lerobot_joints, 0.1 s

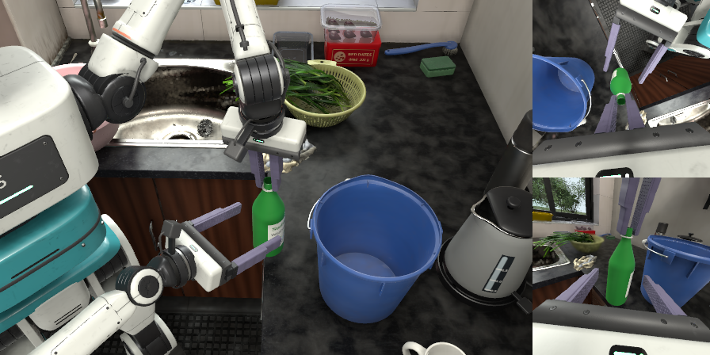R joints 59 -5 -98 91 -160 14 -139, 280 352 151, 0 97 -26, 100 0 0, 104. L joints 5 133 -5 131 121 -73 149, 280 391 251, -8 15 -98, -88 -48 0, 19. Torso joints 386. Camera 706 -15 889, -50 47 -73, 69 73 0
{"right_j1.pos": 59.0, "right_j2.pos": -5.1, "right_j3.pos": -98.3, "right_j4.pos": 90.9, "right_j5.pos": -160.4, "right_j6.pos": 14.3, "right_j7.pos": -139.1, "right_grip.pos": 81, "left_j1.pos": 5.4, "left_j2.pos": 133.4, "left_j3.pos": -5.4, "left_j4.pos": 130.8, "left_j5.pos": 120.6, "left_j6.pos": -73.3, "left_j7.pos": 148.8, "left_grip.pos": 15, "t1.pos": 386.0}

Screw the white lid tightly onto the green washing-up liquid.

{"right_j1.pos": 57.3, "right_j2.pos": -9.8, "right_j3.pos": -97.5, "right_j4.pos": 84.6, "right_j5.pos": -155.7, "right_j6.pos": 13.3, "right_j7.pos": -145.1, "right_grip.pos": 81, "left_j1.pos": 3.6, "left_j2.pos": 134.6, "left_j3.pos": -2.4, "left_j4.pos": 131.2, "left_j5.pos": 122.2, "left_j6.pos": -72.9, "left_j7.pos": 151.5, "left_grip.pos": 9, "t1.pos": 385.1}
